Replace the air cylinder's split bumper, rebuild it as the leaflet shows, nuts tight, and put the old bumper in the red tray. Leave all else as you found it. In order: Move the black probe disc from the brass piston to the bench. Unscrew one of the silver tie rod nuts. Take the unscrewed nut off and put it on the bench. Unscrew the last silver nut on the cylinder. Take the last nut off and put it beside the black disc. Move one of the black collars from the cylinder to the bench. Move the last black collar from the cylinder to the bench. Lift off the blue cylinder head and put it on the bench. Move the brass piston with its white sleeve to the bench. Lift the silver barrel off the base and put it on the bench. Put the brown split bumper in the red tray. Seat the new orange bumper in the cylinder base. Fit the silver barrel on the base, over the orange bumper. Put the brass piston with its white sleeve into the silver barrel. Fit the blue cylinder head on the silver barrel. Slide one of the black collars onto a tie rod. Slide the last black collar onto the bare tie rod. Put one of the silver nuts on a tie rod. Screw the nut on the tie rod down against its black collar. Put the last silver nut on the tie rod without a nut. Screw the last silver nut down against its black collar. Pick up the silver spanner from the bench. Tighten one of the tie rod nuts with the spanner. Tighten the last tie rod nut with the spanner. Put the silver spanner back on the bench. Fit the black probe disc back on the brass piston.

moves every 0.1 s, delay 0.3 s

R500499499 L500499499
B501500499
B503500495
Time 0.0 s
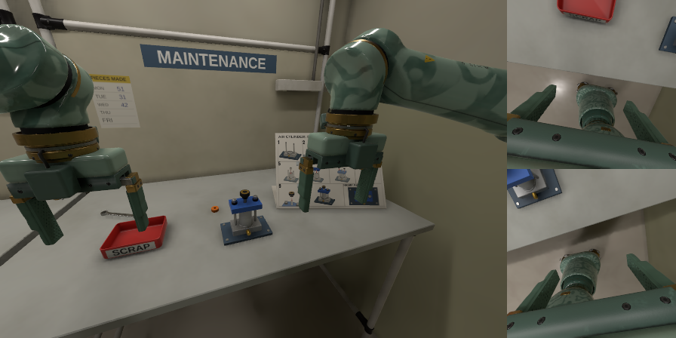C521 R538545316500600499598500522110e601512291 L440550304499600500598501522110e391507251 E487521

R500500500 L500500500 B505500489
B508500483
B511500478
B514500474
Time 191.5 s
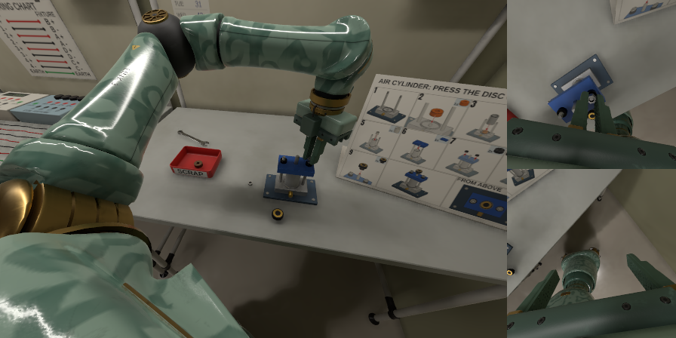C544 R598536254499600499574500433110e609501187 L535570329499600500535501406012e463516341 E542544

L499501501500560500500
L499501501500559500500
L499501501500559500500
L499501500500559500500
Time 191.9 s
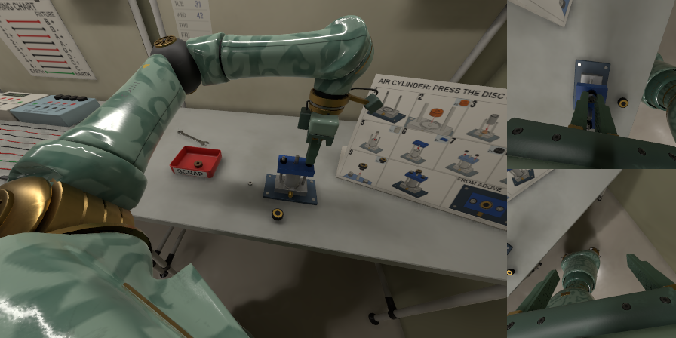C544 R598536254499600499574500433110e609501187 L535570329499600500450500413012e464525343 E542544

L499501500500560500500e505524502
L499501501500560500500
L499501501500560500500e503515501
L499501501500559500500e501506500
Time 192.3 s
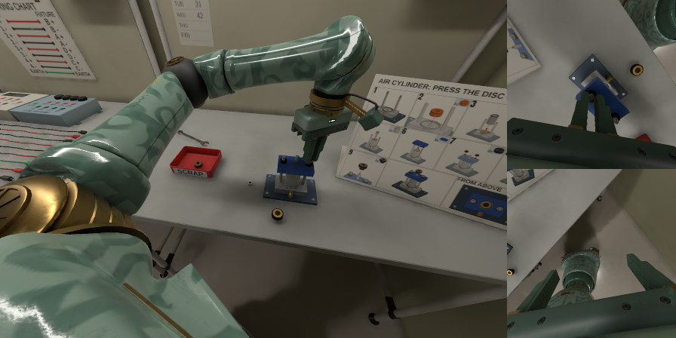C544 R598537254499600499574500433110e609501186 L535570329499600500402499481012e466533344 E542544

L498501501500559500500e499502500
L498501501500560500500e499502500
L498501501500560500500e498501501
L498501501500560500500e498501501
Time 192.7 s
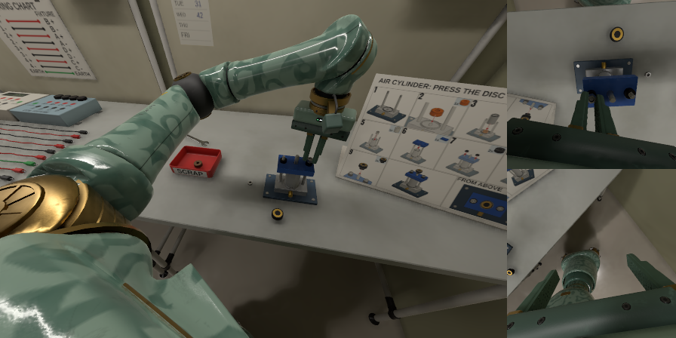C544 R598536254499600499574500433110e609501187 L535570329499600500416499555012e467536344 E542544

L498501501500559500500e499500500
L498501501500555500500e498500500
L498501501500535500500
L498501501500514500500
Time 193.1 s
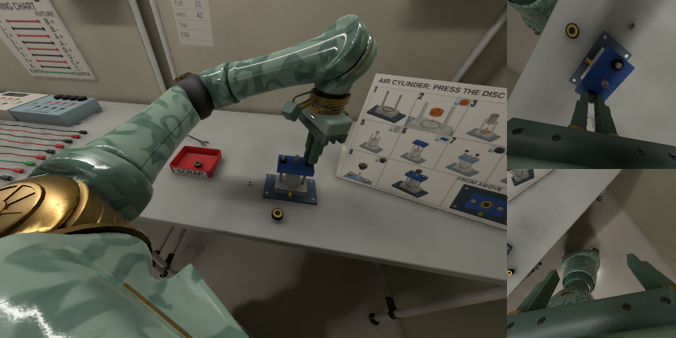C544 R598536254499600499574500433110e609501187 L535570329499600500499500600012e467536344 E542544

hold
hold
L499500500
hold
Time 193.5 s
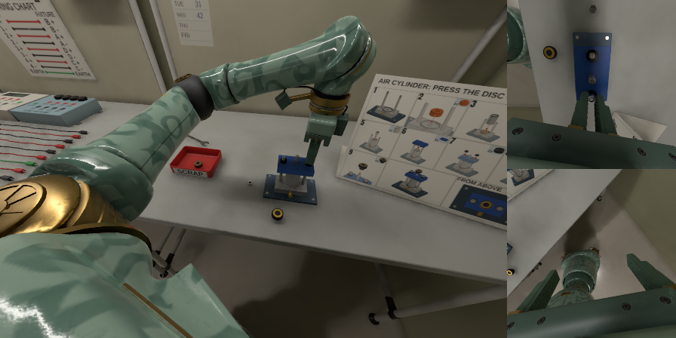C544 R598537254499600499574500433110e609501187 L535570329500600500540500592012e467537344 E542544

hold
hold
L499499500
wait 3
L499499500500500500510
L499499500500500500508
hold
L500500499
hold
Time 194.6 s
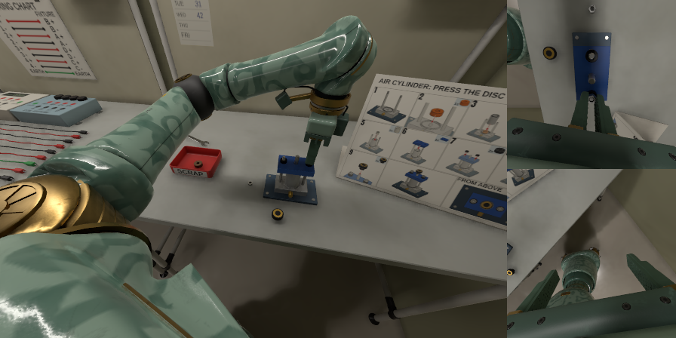C544 R598536254499600499574500433110e609501186 L535570329500600500540500592021e467537344 E542544

L499500500500485500500
L498501501500461500500
L499500500500446500500
L500499499500442500500
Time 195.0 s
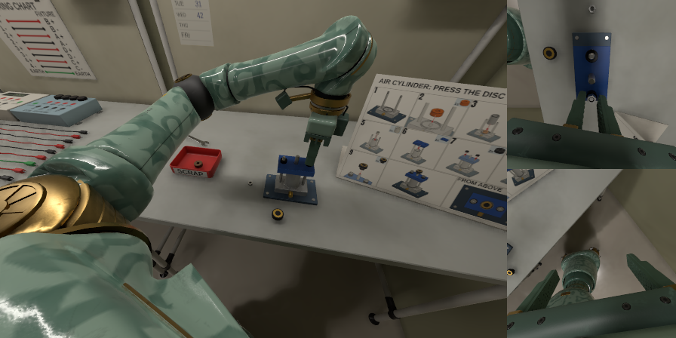C544 R598536254499600499574500433110e609501186 L535570328500600500538500592020e467536344 E542544

L500499500500441500500
L499499500500441500500
L499499500500441500500
L500498499500441500500
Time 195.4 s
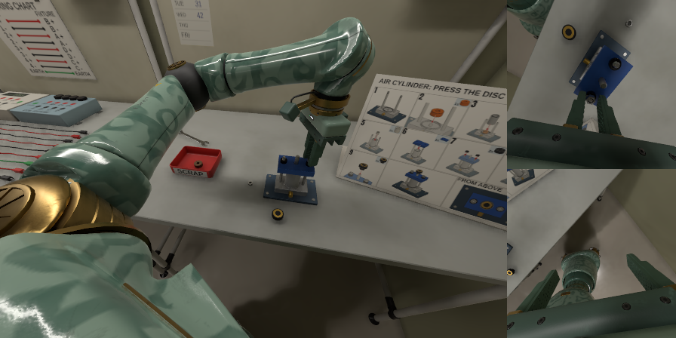C544 R598536254499600499574500433110e609501186 L535570329499600500462499593020e465528343 E542544

L500499499500441500500
L500499499500441500500
L500499500500441500500
L500498500500442500500
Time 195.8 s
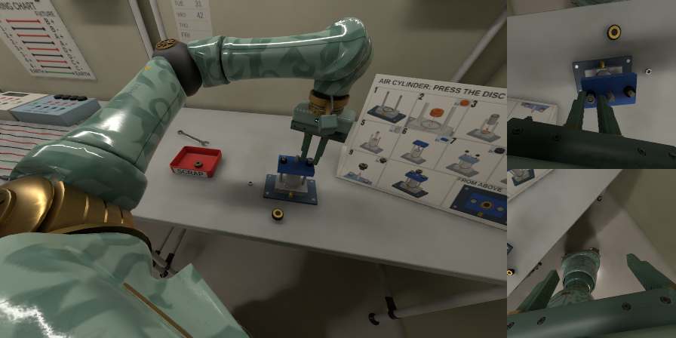C544 R598536254499600499574500433110e610501186 L535570329499600500405499530020e464520341 E542544

L500499499500441500500
L500499499500441500500
L500499499500442500500
L500499499500441500500e502478489
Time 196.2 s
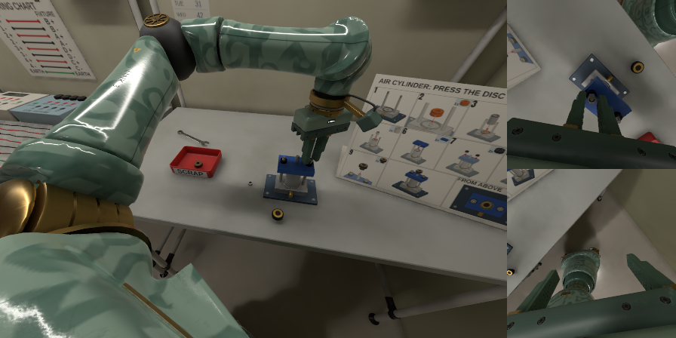C544 R598536254499600499574500433110e610501186 L535570329499600500416500446020e463511339 E542544

L499499499500441500500
L499498500500441500500e501484491
L499499500500442500500e501493496
L500500500500441500500e500500500
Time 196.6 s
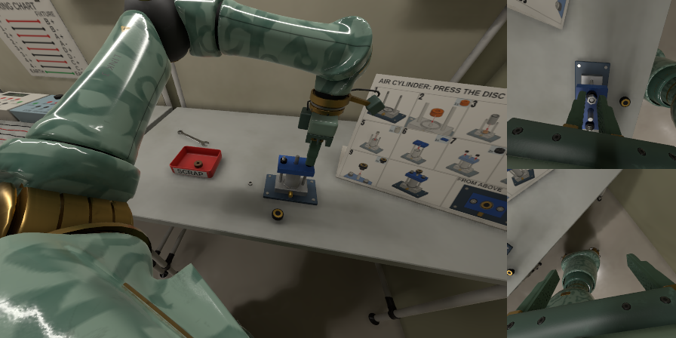C544 R598536254499600499574500433110e610501186 L535570329499600501487500401020e464503334 E542544

L500499500500441500500e499502501
L500499499500441499500e500502501
L500499499500441499500e499498499
L499499499499441500500e500498499
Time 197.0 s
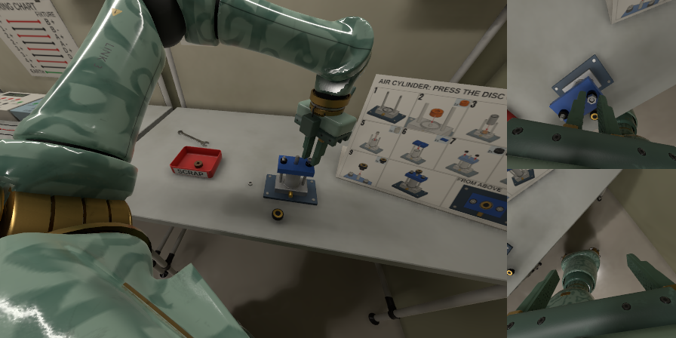C544 R598537254499600499574500433110e610501187 L535570329499600501567501426020e464501333 E542544

L499499500499456500500e500500500
L500500500500480500500
hold
hold
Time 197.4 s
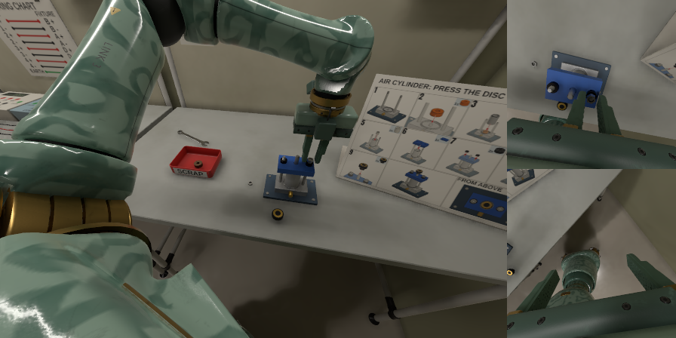C544 R598536254499600499574500433110e610501187 L535570329499600500600501502020e464501333 E542544

L499499500500500500480
L499499500
L500499500
hold
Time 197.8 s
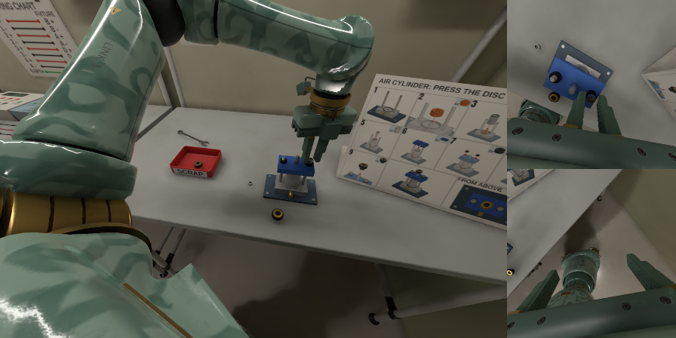C544 R598536254499600499574500433110e609501186 L535570329499600500599501511017e464500333 E542544

hold
L500499500500516500500
L500499500500539500500
L500499500500554499500
L500499500500559499500
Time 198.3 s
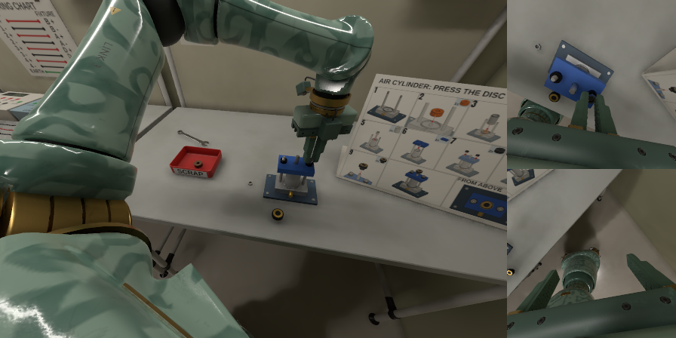C544 R598536254499600499574500433110e610501186 L535570329499600500600501509012e464501334 E542544

L499499500500559500500
L499499500501558500500
L499499500500559500500
L499499500500559500500
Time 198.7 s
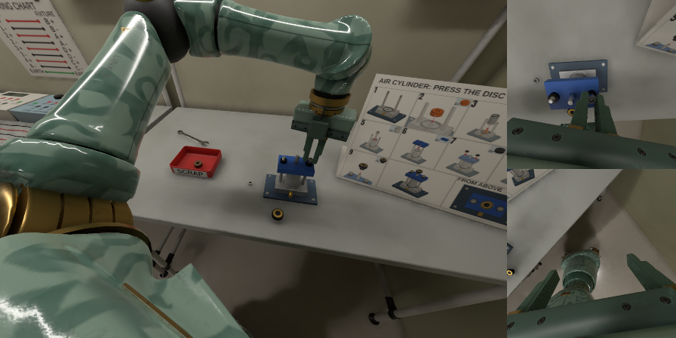C544 R598536254499600499574500433110e609501186 L535570329499600500577500436012e463510338 E542544

L499499500500559500500
L499499500500559500500
L499500501500559499500
L499500501500559499500
